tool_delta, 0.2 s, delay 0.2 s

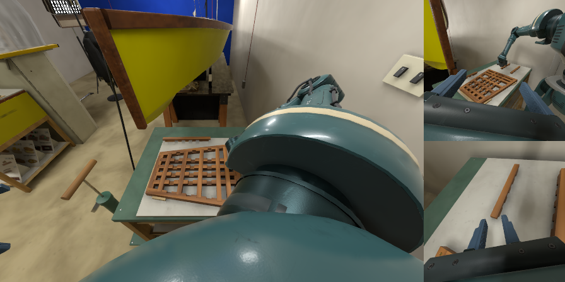R 223 527 465, 65 64 41, 53 0 -85, 30. L -391 277 90, 78 7 62, 60 21 -77, 110. Base. Head -53 43. Camera 612, 0 69 73, 100 0 0

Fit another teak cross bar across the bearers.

R551530561472501522500 L500500500 B500500500
